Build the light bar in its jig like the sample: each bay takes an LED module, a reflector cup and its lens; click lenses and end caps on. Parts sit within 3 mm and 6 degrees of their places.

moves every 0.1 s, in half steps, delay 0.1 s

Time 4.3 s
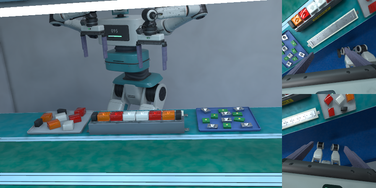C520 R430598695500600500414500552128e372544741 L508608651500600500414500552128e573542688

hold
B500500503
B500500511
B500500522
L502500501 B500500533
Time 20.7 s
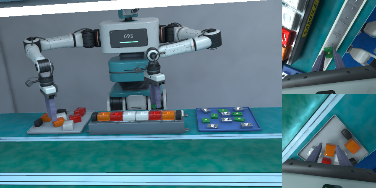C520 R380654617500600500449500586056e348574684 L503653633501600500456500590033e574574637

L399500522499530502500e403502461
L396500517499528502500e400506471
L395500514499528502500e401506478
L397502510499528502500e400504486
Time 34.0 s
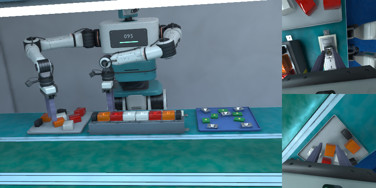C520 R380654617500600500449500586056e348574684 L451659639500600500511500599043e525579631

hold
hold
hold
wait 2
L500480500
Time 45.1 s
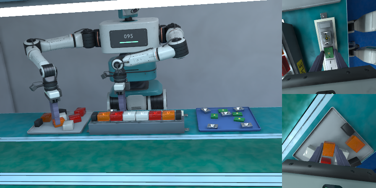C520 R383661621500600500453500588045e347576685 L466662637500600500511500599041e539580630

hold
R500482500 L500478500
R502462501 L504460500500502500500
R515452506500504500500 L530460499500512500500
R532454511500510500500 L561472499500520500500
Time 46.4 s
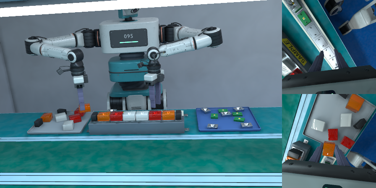C520 R421647632499600500483500599045e356572669 L514653635499600499556501583044e588572646

R591500526501522498500 L609504496501530498500
R589502525501522498500 L609504496501530498500
R582506522500522500500e556500445 L609506496501530498500e569498592
R570508519500522500500e553500454 L609506496501530498500e558500592
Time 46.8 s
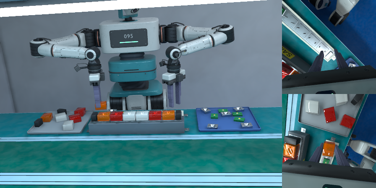C520 R440648637499600500500500600045e368573655 L539654634499600500574500568044e606572666

R551510514499518497500e539504468 L607508496498530499500e545504593
R533514509501514498500 L605508497498530499500
R517508505501508498500 L594510497501530498500
R506502502 L582512499501530498500
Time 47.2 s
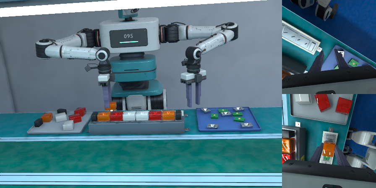C520 R448650639500600500511500599045e375574650 L562656633499600500587501549044e615573685

L561514499501526498500
R500500500 L541514499499518497500
L522508498499510497500
hold
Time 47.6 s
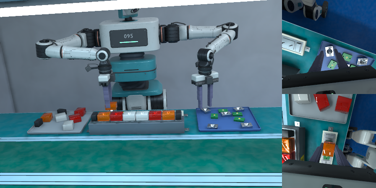C520 R449650639500600500511500599045e375574650 L572658633500600500593500536044e616574692

L500500500
L500500500500500500500
hold
hold
R500508500 L498510499
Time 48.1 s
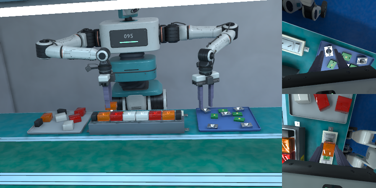C520 R449650639500600500511500599045e375574650 L572658633500600500593500536044e616574692

R501518498 L498518499
R501528498 L498524499
R498530499 L501524498
R498526499 L500516500
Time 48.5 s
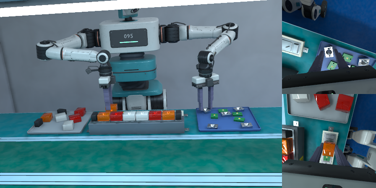C520 R449655639500600500511500599045e375577650 L571663633500600500593500536044e616575690

R500522500 L500508500500502500460
R500518500 L500502500500502500460
R500516500 L500500500500500500460
R500516500
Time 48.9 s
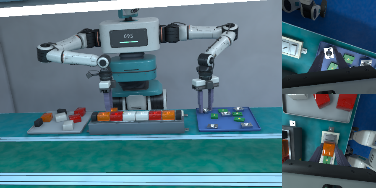C520 R449659639500600500511500599045e375579650 L572664633500600500594500535038e616575690

R500522500 L500502500500500500490
L501502498500500500490
L501500498500500500490
R500512500
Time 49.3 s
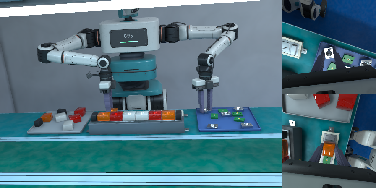C520 R449659639500600500511500599045e375579650 L572664633500600499594500535033e616575690

R500506500500500500510
R500504500500500500508
hold
hold
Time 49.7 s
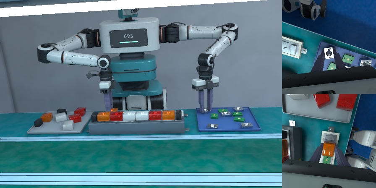C520 R449660639500600500511500599055e375579650 L572664633500600500594500535033e616575690

hold
hold
hold
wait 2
R500480500 L499480502
